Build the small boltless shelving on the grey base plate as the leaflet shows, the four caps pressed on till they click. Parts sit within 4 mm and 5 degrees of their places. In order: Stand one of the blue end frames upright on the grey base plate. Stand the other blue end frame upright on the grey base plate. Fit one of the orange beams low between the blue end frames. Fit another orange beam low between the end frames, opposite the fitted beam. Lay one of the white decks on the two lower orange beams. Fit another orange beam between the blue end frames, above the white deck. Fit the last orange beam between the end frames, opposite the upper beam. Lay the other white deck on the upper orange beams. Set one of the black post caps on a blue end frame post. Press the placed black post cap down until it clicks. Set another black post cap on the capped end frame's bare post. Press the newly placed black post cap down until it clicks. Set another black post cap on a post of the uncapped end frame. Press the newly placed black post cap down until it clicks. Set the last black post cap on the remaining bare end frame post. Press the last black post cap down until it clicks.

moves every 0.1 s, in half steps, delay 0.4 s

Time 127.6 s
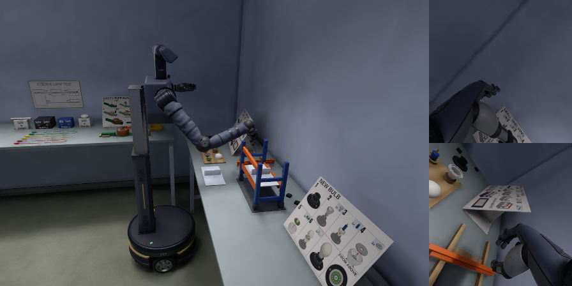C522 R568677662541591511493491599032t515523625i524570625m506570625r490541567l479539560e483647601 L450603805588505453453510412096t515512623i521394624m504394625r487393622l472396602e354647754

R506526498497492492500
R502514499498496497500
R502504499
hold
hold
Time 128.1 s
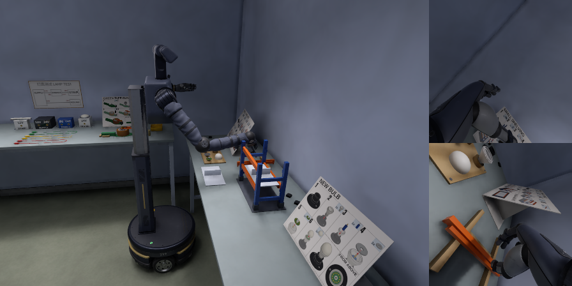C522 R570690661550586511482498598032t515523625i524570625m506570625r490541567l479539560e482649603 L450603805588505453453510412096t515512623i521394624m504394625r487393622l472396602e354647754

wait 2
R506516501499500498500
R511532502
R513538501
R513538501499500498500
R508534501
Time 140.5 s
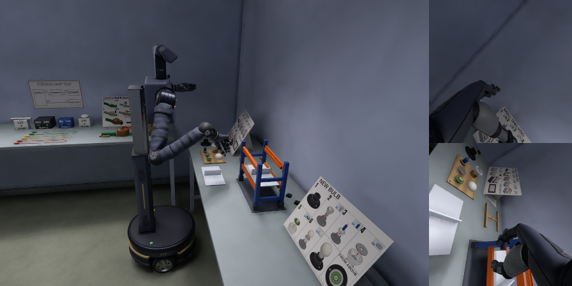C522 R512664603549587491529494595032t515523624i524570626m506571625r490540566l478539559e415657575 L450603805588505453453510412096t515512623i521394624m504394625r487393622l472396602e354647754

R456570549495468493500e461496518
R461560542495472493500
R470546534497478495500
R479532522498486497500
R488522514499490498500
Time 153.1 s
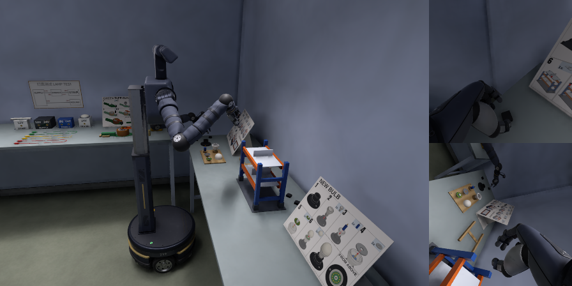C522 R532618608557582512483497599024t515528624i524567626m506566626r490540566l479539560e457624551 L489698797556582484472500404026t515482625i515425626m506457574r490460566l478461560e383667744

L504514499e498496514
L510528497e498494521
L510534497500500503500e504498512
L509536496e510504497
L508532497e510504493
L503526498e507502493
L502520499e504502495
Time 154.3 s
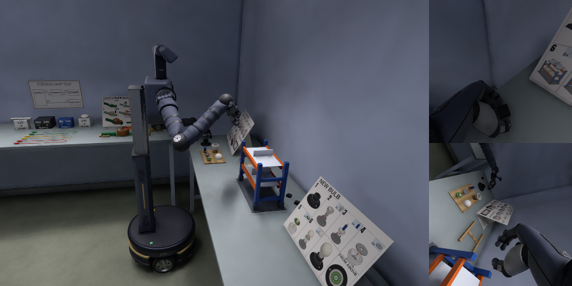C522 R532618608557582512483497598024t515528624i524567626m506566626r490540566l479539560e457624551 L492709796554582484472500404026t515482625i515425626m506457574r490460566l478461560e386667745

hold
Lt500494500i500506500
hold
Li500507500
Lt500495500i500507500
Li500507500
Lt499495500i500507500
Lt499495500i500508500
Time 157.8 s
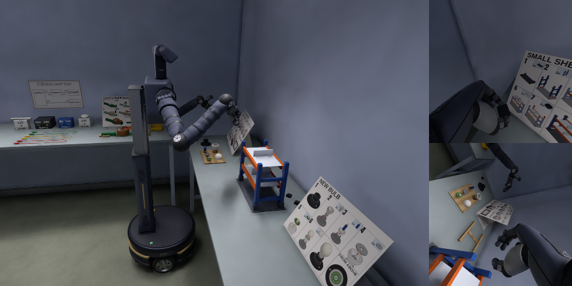C522 R532618608556582512483497598024t515528624i524567626m506566626r490540566l479539560e457624551 L509662791549583474451502413012t515473624i515437626m507455563r490457556l478459551e403661768

B466500491
B459500489
B452501488
B446501486
B441501487
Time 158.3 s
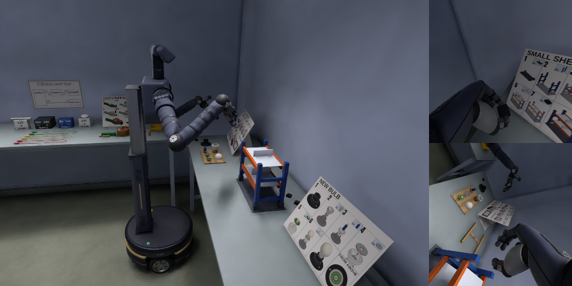C522 R523618605556582511484497599024t515528624i524567626m506566626r490540566l479539560e444624548 L502662788548583473450502414012t515473624i515437626m507455563r490457556l478459551e394661766

B437501487
B434501485
B432501484
B431501484
B432501484
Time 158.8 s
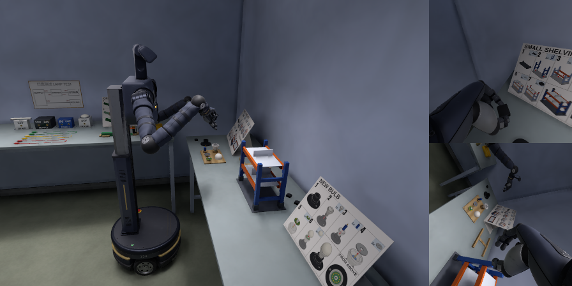C522 R486618593557582508490497599024t515528624i524567626m506566626r490540566l479539560e407624540 L476662776547583471445502417012t515473624i515437626m507455563r490457556l478459551e369661761

B434501484
B436501485
B440501486
B445501487
Lt501492498m500500501 B451501489
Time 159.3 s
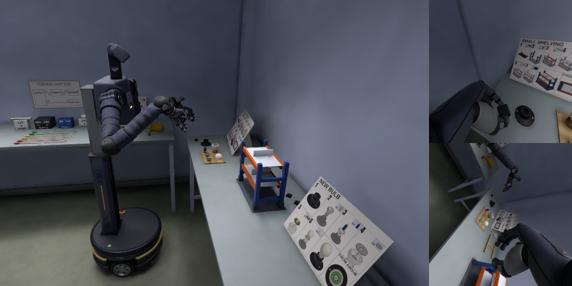C522 R448617582558582505495497600024t515528624i524567626m506566626r490540566l479539560e362624534 L448661766545583468440502420012t515473624i515437626m507455563r490457556l478459551e337661757

B458501491
L503502500 B465500493
B473500495
B482500495
B491500496
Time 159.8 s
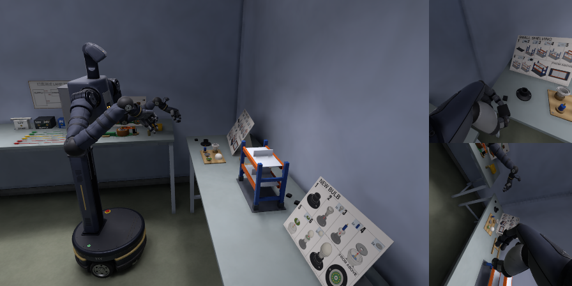C522 R410617574558581502501497600024t515528624i524567626m506566626r490540566l479539560e327624531 L421661758544583466436502423012t515473624i515437626m507455564r490457556l478459551e313661755

B500500496
B511500489
B522500476
R506502498 L506502498 B533499462
L507502495501502502500 B543498451
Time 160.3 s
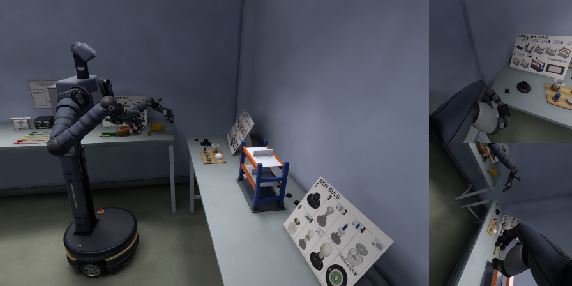C522 R400617572558581501502497600024t515528624i524567626m506566626r490540566l479539560e316624530 L413661756543583465435502424012t515473624i515437626m507455564r490457556l478459551e305661754

L508502494 B551497444
R504504495 B557497439
B562496435
B564496431
B564496431
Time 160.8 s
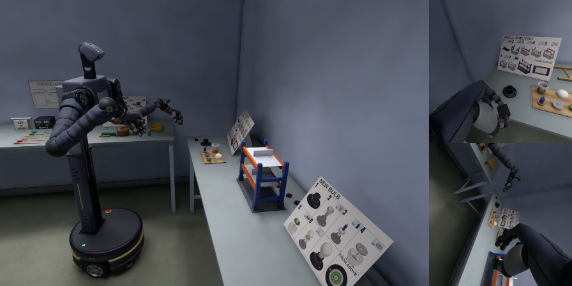C522 R405617558558581493515497599024t515528624i524567626m506566626r490540566l479539560e316624525 L441661738538583460425502433012t515473624i515437626m507455564r490457556l478459551e339661749

B562496434
B559496437
B553497444
B545498454
B535498463
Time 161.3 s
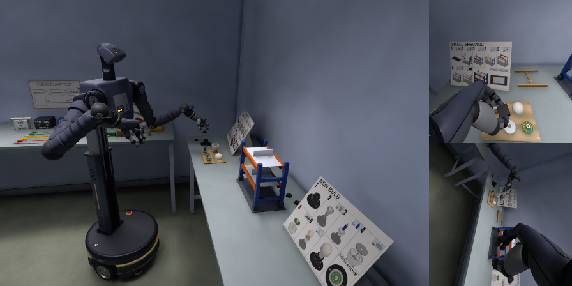C522 R410618525554582479540497592024t515528624i524567626m506566626r490540566l479539560e315624517 L491662690526584452411502455012t515473624i515437626m507455564r490457556l478459551e395661727

R496496505 B525499473
L493496505 B514499486
R496496505 L494496509
hold
hold
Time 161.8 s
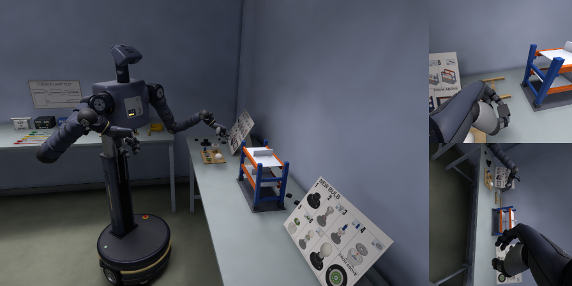C522 R407618500549582469557497582024t515528624i524567626m506566626r490540566l479539560e313624512 L519662646516584448404502473012t515473624i515437626m507455564r490457556l478459551e428661705

hold
hold
R503502498
hold
hold
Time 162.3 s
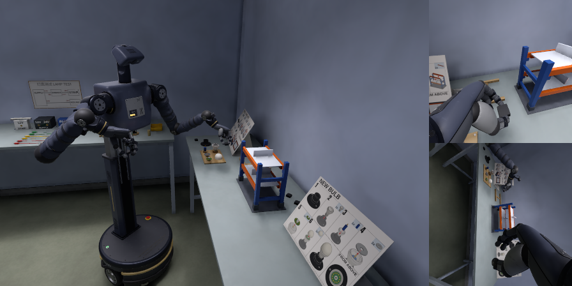C522 R407617500549582469557497582024t515528624i524567626m506566626r490540566l479539560e313624512 L519661646516583447404502474012t515473624i515437626m507455564r490457556l478459551e429661705

hold
hold
L508488487
L517472476
L527456461
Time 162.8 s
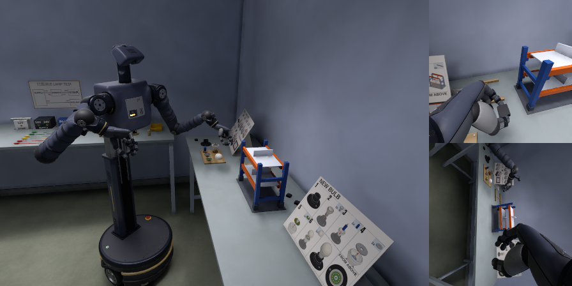C522 R407617500548582469558497582024t515528624i524567626m506566626r490540566l479539560e313624512 L520662645516583447403502474012t515473624i515437626m507455564r490457556l478459551e429661704

L534444451
L541436444500502500500
L543432440
L542432438500502500500
L542436438498504501500
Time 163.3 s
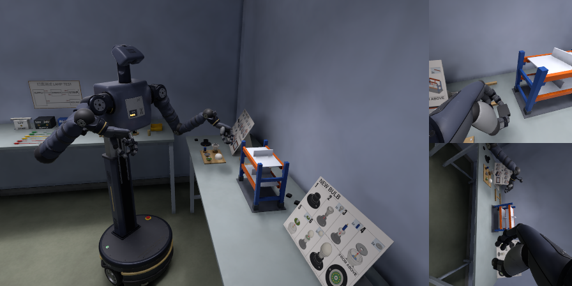C522 R407617500548582469558497582024t515528624i524567626m506566626r490540566l479539560e313624512 L525652637516583447403502474012t515473624i515437626m507455564r490457556l478459551e440659697

L542444438497506502500
L540454442496508501500
L534472454496508501500
L524490465496506501500t502490498i502510497
L514510478497504500500t501492499i501508498m500500499
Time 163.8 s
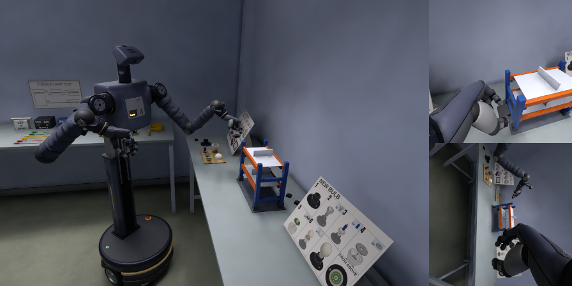C522 R407617500548582469558497582024t515528624i524567626m506566626r490540566l479539560e313624512 L536636622514583446403501477012t515473624i515437626m507455564r490457556l478459551e460648681

L507522490497502500500
L503526498
L500518500t501491498
L500510500
hold
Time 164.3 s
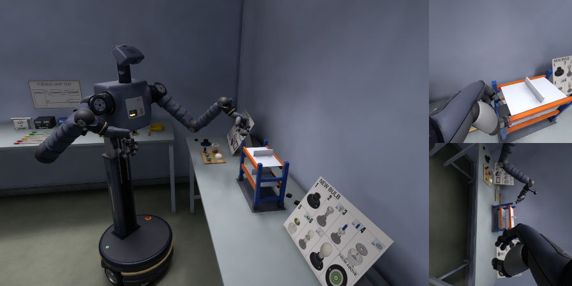C522 R407617500548582469558497582024t515528624i524567626m506566626r490540566l479539560e313624512 L543634611509582443402499483012t516474624i515437626m507455563r490457556l478459551e464645674

hold
hold
hold
L497510500503502498500
L497520500507502495500
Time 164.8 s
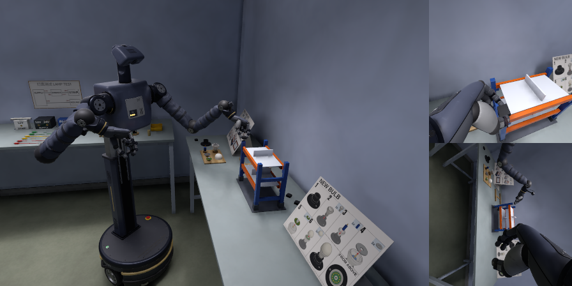C522 R407617500548582469558497582024t515528624i524567626m506566626r490540566l479539560e313624512 L543636611509581443402499483012t516473624i515437626m507455563r490457556l478459551e463646675

L500520500505502497500
L500516500
L500514500
L501512502
L501508502
L500502500
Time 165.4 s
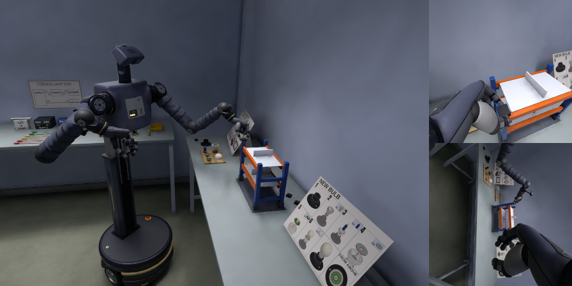C522 R407617500548582469557497582024t515528624i524567626m506566626r490540566l479539560e313624512 L543641611510583445401502484012t516473624i515437626m507455563r490457556l478459551e461647676

Lt499492498m500500501
hold
hold
Lt500496499i500504499
Lt501500500i500501500m500500499
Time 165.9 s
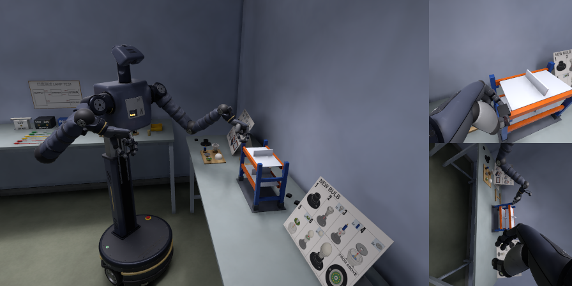C522 R407617500548582469557497582024t515528624i524567626m506566626r490540566l479539560e313624512 L543642611510583445401502484012t516473624i515437626m507456563r490457556l478459551e461648676

Lt501501500i500498500
Lt501503500i500497500
Lt500504500i500496500
Lt500504500i500494500m500500502r500501502l500501502
Lt500501500i500496500m500501506r500501504l500501504
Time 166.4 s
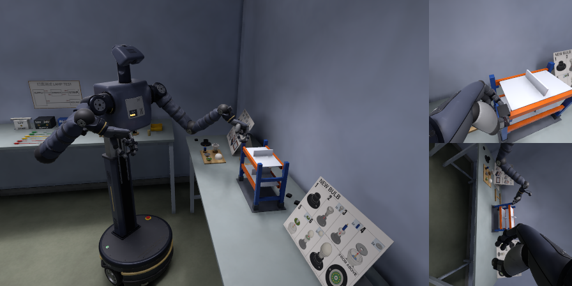C522 R407617500548582469557497582024t515528624i524567626m506566626r490540566l479539560e313624512 L543642611510583445401502484014t516474624i515435626m507456563r490457556l478459551e461648676

Lt499499500m500500507l500501503
Lm500500506r501503504l501502503
Lm499500506r500501505l501502503
Lm500501504r500501505
hold
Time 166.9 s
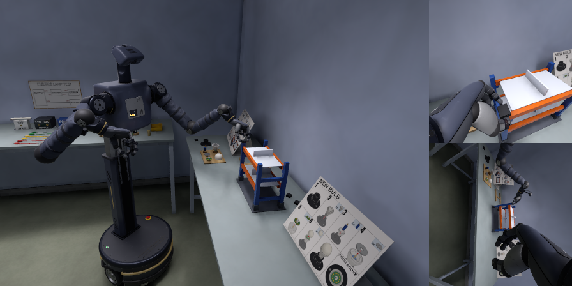C522 R407617500548582469558497582024t515528624i524567626m506566626r490540566l479539560e313624512 L543642611510583445401502484019t515477624i515429626m507456569r490459560l478460555e461648676

L498492501m500500502l500500502
L496478501
L486476500
L473488500l501499501
L470498499
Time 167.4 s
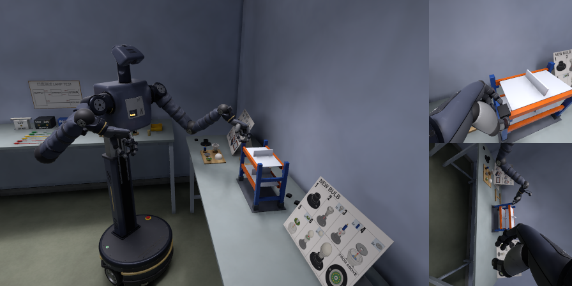C522 R407617500548582469557497582024t515528624i524567626m506566626r490540566l479539560e313624512 L543642611510583445401502484019t515477624i515429626m507457573r490460565l479462558e461648676

L474500499
L484500499
hold
hold
hold
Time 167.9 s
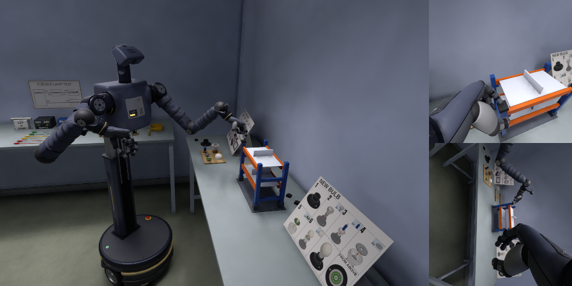C522 R407617500548582469557497582024t515528624i524567626m506566626r490540566l479539560e313624512 L536638611511583445401502484019t515477624i515429626m506457574r490460566l479461560e459649676

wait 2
L500510497
L502522496
L501528494e493506507
L501536492
L501540492502502503500i499500500
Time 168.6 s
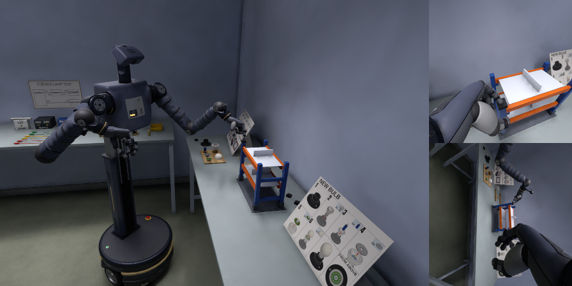C522 R407617500548582469558497582024t515528624i524567626m506566626r490540566l479539560e313624512 L536639611511583445401502484019t515477624i515429626m506457574r490460566l479461560e459650676

L501544492i498500500
L503546493
L503542493i497499500
L502532496
L502520499
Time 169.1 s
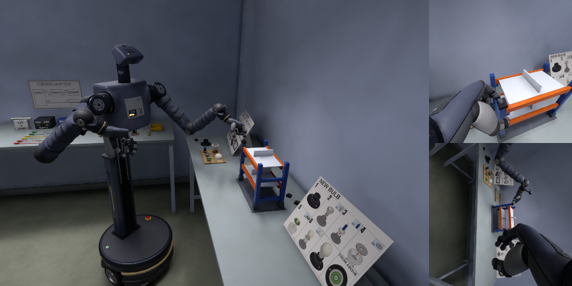C522 R406617500549581469557497582024t515528624i524567626m506566626r490540566l479539560e313624512 L536640610514582444401506484018t515477624i517430625m506457574r490460566l479461560e458650678

L503508500i496500501
L501500502
L498496501i497499501
L498494501
hold
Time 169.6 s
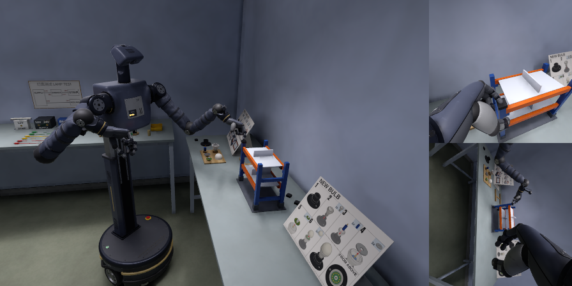C522 R407617500549582469557497582024t515528624i524567626m506566626r490540566l479539560e313624512 L537640610513582445401505484018t515477624i516430625m506457574r490460566l479461560e458650677

Li500500499
Li501501499
hold
hold
hold
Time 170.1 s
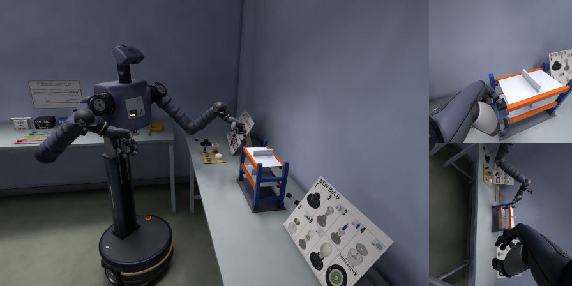C522 R407617500548582469558497582024t515528624i524567626m506566626r490540566l479539560e313624512 L536639611510583445401502485018t515477624i515430625m506457575r490460566l479461560e459649677

L497486507t500505500i500495500
L493472517503500500500
L484476533507502503500
L474486550510506503500
L464494570512508504500
L454498584516510506500
L449500590517510507500
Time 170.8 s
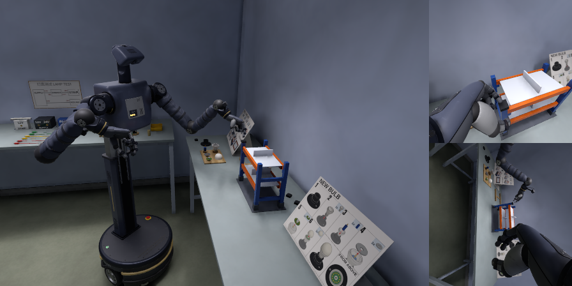C522 R407617500548582469557497582024t515528624i524567626m506566626r490540566l479539560e313624512 L535635614510584447401502485025t515481624i515425625m506457575r490460566l479461560e461648679

L450502592517510507500
L449506590517510507500
L449508590519512506500
L449508593518510504500e463482590
L449508593518508504500e455470603
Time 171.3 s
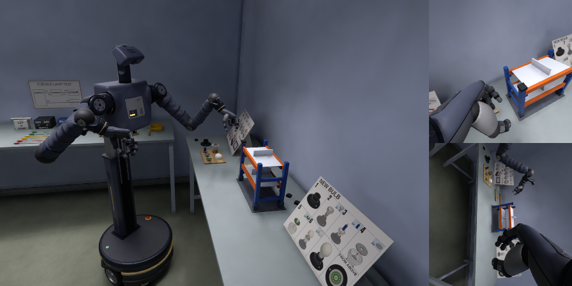C522 R407617500548582469557497582024t515528624i524567626m506566626r490540566l479539560e313624512 L522634637502591459400499494026t515481624i515425625m506457575r490460566l479461560e457647696

L449508593517508503500e445464603
L449510590517508503500e438480579
L449510590516506501500e429490563
L449510590513504498500e418496554
L449510590514504495500
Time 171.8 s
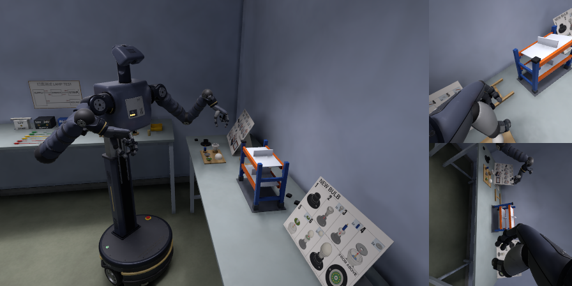C522 R407617500549582469557497582024t515528624i524567626m506566626r490540566l479539560e313624512 L508637663496597475400496502026t515481624i515425625m506457575r490460566l479461560e445642721

L449512593514502495500
L449512593511500495500
L450514592510500490500
L451516594509498489500
L450518595509496489500
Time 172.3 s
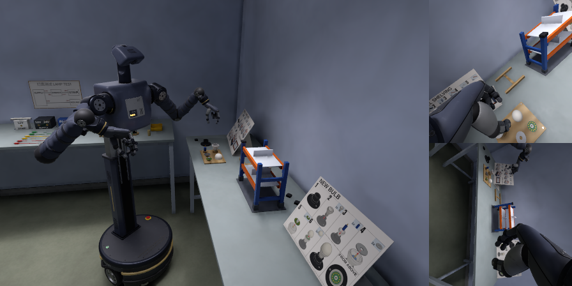C522 R407617500548582469557497582024t515528624i524567626m506566626r490540566l479539560e313624512 L492640691498599489400499506026t515481624i515425625m506457575r490460566l479461560e422644732

L451520594511494487500
L453524592513494488500
L456530590515494490500
L459534591517490490500
L465542589521488492500
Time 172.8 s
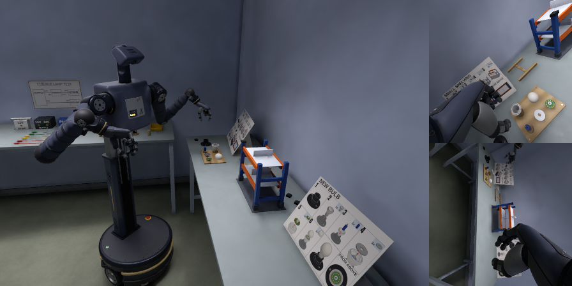C522 R407617500548582469557497582024t515528624i524567626m506566626r490540566l479539560e313624512 L480644715509600497400509503026t515481624i515425625m506457575r490460566l479461560e394651727

L470550585525486494500
L475558582528484497500
L480566576530482501500
L484574570530480504500
L489580567527480507500
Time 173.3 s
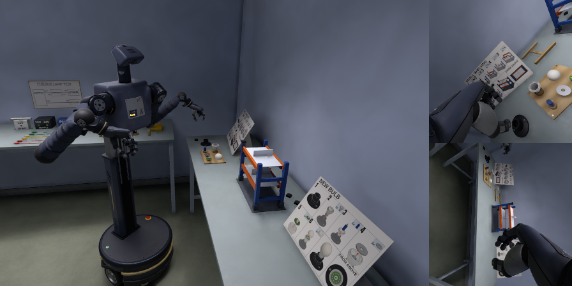C522 R407617500548582469557497582024t515528624i524567626m506566626r490540566l479539560e313624512 L469656743517597519402518495026t515481624i515425625m506457575r490460566l479461560e374653715

L491584560524480513500
L495588555522480517500
L496588550518480519500e538528471
L499584543514482520500e544526476
L502570533512486516500
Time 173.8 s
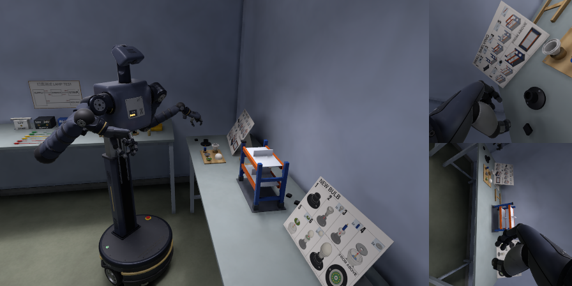C522 R407617500549582469557497582024t515528624i524567626m506566626r490540566l479539560e313624512 L464677763503590544403513481026t515481624i515425625m506457575r490460566l479461560e371657705

L501552526509488513500
L500534517506492508500
L501520509503496505500
L501508504
hold
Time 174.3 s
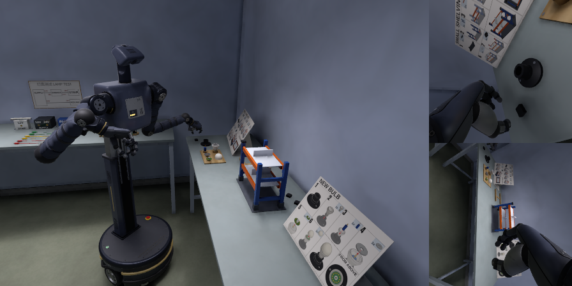C522 R407617500548582469557497582024t515528624i524567626m506566626r490540566l479539560e313624512 L462695773484583553405501469026t515481624i515425625m506457575r490460566l479461560e380663699

hold
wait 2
L501514504500498500500
L501528509
L503536510500498500500
L501536509
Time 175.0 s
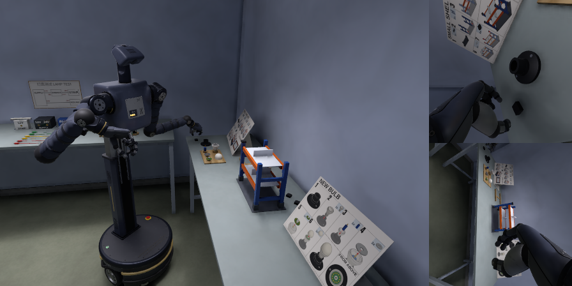C522 R407617500548582469558497582024t515528624i524567626m506566626r490540566l479539560e313624512 L462698775481582554405500468026t515481624i515425625m506457575r490460566l479461560e382664699

L500532507
L499526506
L500520503
L498514501
L498508501
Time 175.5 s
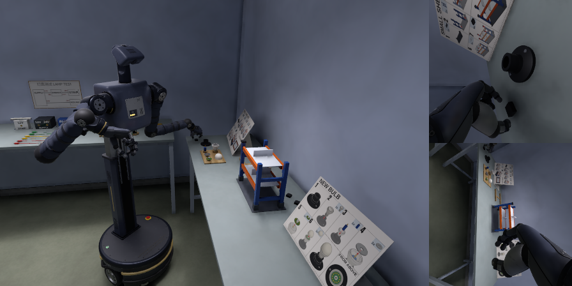C522 R407617500548582469557497582024t515528624i524567626m506566626r490540566l479539560e313624512 L463707777480582554406500466026t515481624i515425625m506457575r490460566l479461560e384665699

L500502500
hold
hold
hold
Lt500494500i500504500
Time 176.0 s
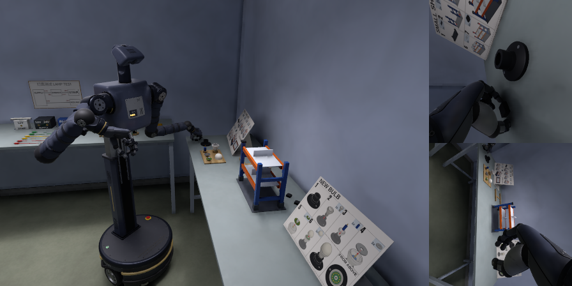C522 R407617500548582469558497582024t515528624i524567626m506566626r490540566l479539560e313624512 L462709777480582554406500466026t515481624i515425625m506457575r490460566l479461560e385665698

hold
Lt500494500i500504500
Lt500495500i500504500
Lt500496500i500504500
Lt500496500i500504500
Lt500496500i500504500
Lt500496500i500504500
Lt500500499i500501500
